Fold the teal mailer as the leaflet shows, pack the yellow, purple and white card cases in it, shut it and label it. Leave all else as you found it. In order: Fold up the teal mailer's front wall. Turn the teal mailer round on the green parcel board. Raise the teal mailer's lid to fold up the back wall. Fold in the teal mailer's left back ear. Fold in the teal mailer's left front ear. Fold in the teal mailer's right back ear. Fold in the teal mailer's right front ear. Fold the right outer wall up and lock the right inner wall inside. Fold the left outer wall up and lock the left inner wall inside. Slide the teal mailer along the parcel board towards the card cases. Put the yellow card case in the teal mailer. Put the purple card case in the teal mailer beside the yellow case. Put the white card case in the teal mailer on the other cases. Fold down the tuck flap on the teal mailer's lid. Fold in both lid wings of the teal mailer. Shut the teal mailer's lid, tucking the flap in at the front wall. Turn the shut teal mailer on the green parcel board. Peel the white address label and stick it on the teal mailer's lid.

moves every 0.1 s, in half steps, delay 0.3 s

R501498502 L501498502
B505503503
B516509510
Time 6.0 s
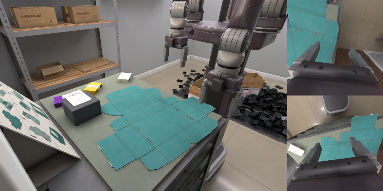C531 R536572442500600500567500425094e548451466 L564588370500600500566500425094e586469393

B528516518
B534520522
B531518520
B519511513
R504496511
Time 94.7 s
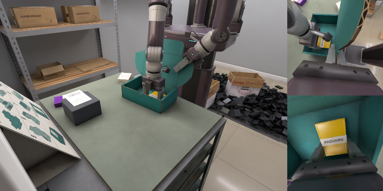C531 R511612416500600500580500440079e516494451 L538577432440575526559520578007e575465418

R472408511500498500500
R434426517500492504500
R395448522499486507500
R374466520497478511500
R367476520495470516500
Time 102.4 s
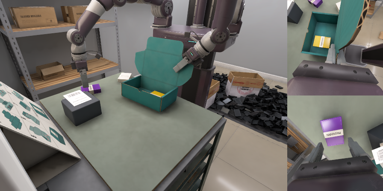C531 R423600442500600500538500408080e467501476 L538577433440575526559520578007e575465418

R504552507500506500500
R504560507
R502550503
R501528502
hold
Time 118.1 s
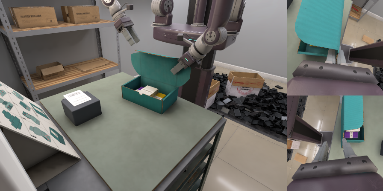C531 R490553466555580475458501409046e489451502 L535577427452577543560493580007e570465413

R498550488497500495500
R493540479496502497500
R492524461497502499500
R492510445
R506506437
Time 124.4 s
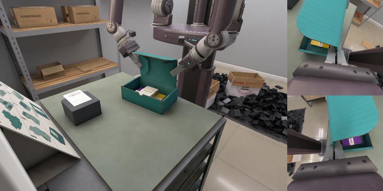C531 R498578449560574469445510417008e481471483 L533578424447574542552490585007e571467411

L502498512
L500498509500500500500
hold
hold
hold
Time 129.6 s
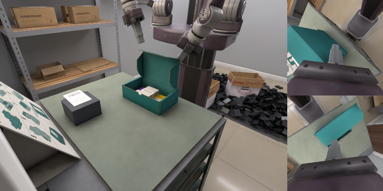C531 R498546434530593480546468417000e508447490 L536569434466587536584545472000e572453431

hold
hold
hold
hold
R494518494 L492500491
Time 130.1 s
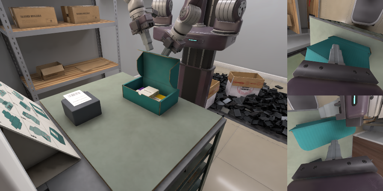C531 R507551425534589471568455442000e509450486 L522568443463587533564550442000e566454439

R485536481 L480502477
R472542466 L470504467
R464540456 L468508463
R462542457498500501500 L467514461
R465546458 L468518463
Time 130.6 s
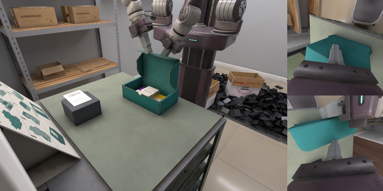C531 R505555423534589471567455441000e506454482 L520568441462586533565550442000e564455437

R469548465 L472522467
R473550469 L474524471
R481550479 L480526477
R487548485 L483526482
R494544494 L488524486
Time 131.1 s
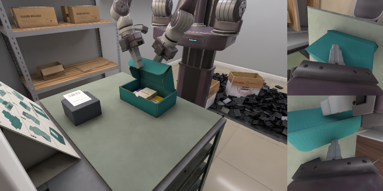C531 R495567412535589471567455442000e499466471 L511573431463586534564551443000e558461430

R500542500 L492520491
R507538508 L495518496
R510532513 L496514497
R513526515 L499510498
R515522519 L499508498
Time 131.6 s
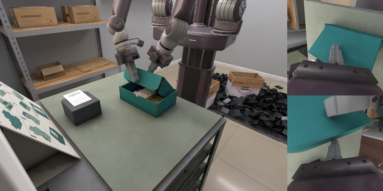C531 R492580407534589470567454442000e495477465 L506578425462586534564551443000e554467426

R512522514 L494510494
R506528506 L493516492
R499532498 L492520491
R491530496503498501500 L492524491
R466508496508498507500 L493520492
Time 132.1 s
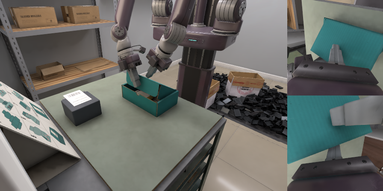C531 R493587410534589469567454442000e494481464 L505582424463586534565550443000e552471424

R443484500512500514500 L496516493
R437476506515500519500 L497518495
R442478512516500521500 L495526496
R453484515517500522500 L495528496
R461490517519500521500 L498526497
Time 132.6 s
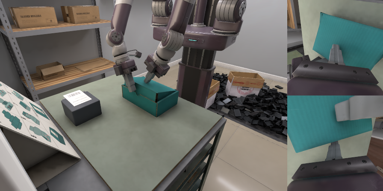C531 R486591409530592474570461440000e492486462 L503588422462586534564551443000e550476422

R471496518514500517500 L499522498
R479496516509500511500 L500520500
R491496512 L500512500
R498498505
hold
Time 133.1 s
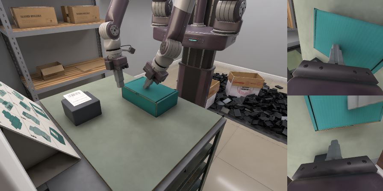C531 R474588413513599489575483436000e491483462 L502595421462586534564551443000e548482420

hold
hold
hold
R491500505511508512500 L490486478494510494500
R482504508519516521500 L491468459488516486500
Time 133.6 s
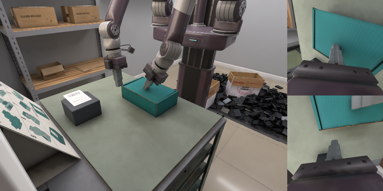C531 R472588414511599491575486435000e491483462 L502595421462586534564551443000e548483420

R489506509514514517500 L537464472479512479500
R501510511 L593470503472504474500
R511512515 L625482526470500471500
R512518516 L628496536471500473500
R508524514 L613510542475502475500
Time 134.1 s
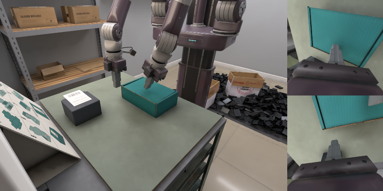C531 R469590415500600500570500429000e494484460 L506590415475593527564537433000e548478420

R505530509 L595524543478500478500
R505530509 L562548529483500482500
R507526512500502500500 L533566509490496487500
R509518529500516500500 L512552484495478491500
R512510546500530500500 L500524463498460497500
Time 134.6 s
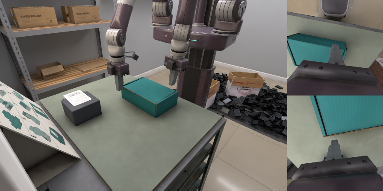C531 R472596418500600500570500429000e494487459 L535592424495600504569506428000e552466430

R512502542500530500500 L497504465498462501500
R510500531500524500500 L494500476498472501500
R509498525500520500500 L494498481500476500500
R508498523500518500500 L495500482500476500500
R507498521500520500500 L491500480500474500500
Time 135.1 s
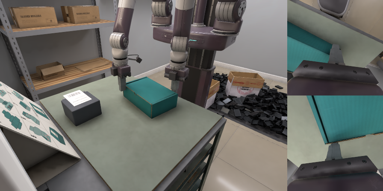C531 R474600425500600500557500418000e493486461 L536602418500600500583500445000e544475423

R513498532500528500500 L486498467499464498500
R517498543500538500500 L482498455499452498500e505508484
R521498546500542500500 L475498455498446497500
R523500542502540499500 L475494455498444497500
R514496522500524500500 L483494473499464498500
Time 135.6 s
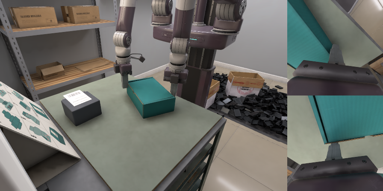C531 R477600433500600500535500406000e494483463 L533602411498600501596502472000e544475418

L494500494
R501498502
hold
R501498502500500500500
hold
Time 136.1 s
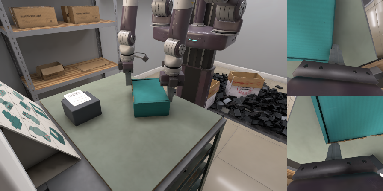C531 R480600440500600500513500401000e495480465 L528602404501600500600499503000e544477416

R500494500500500500540 L501492502
R493470499 L506468503
R480442497497504502500 L512442505
R458430491476526511500 L507428517
R435432486455548523500 L494428531
R415446483446556526500 L482440546
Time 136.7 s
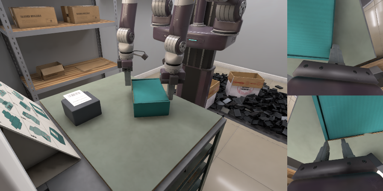C531 R479596439500600500513500401040e495478466 L529597404500600500600500502000e546475417

R401460480443558525500 L477456554500500500500
R393474477439558523500 L481474543
R391484477437554522500 L486486528
R392490476432544522500 L494494515
R397494475431530525500
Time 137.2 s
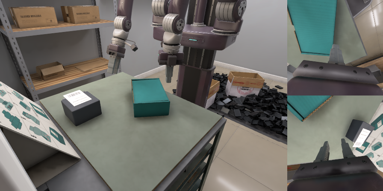C531 R461582435476591468477462410040e493467477 L527583413500600500600500502000e549461428

R414498473439494530500
R436500472451456535500
R455504473463432532500
R465510474476422527500
R471520473488416523500
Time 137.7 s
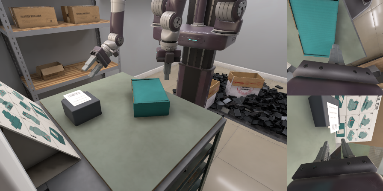C531 R431580427449549429474413458040e479484481 L525581416500600500600500502000e549459431

R474530473496418521500
R479544471502438515500
R485548469503462510500
R495530480503482505500
R503510494
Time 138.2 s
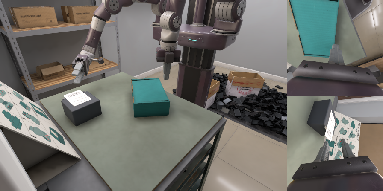C531 R420585420501529404520406472040e459510492 L524581416500600500600500502000e549459431

hold
hold
hold
R502500499
hold
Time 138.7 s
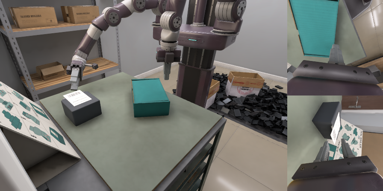C531 R419590416512531406526407473040e457525492 L525581416500600500600500502000e549459431

hold
R504496500 L504498500
R506496499
hold
hold
hold
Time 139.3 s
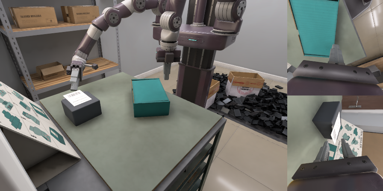C531 R419590416512531406526407473040e457525492 L525581416500600500600500502000e549459431

R503502485
R506508469
R506510467
R506506469 L503498498
R506504474
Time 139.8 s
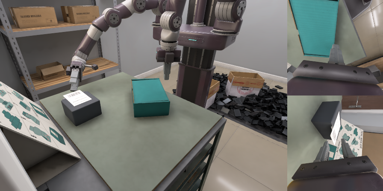C531 R419591414512531406526407473040e458526491 L525581416500600500600500502000e549459431

R506504478 L503498501
R505502488
hold
hold
hold
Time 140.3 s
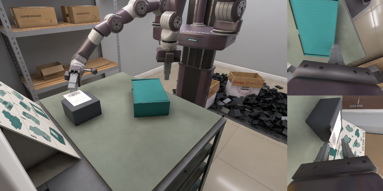C531 R420593406512531406526407473040e460532487 L525581416500600500600500502000e549459431

hold
R504496500500502500460
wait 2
R502502503500500500500
R502506503
hold
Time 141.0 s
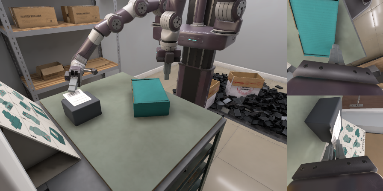C531 R420593405511530405526407473001e460532487 L525581416500600500600500502000e549459431

hold
hold
hold
R503500501
R504494500
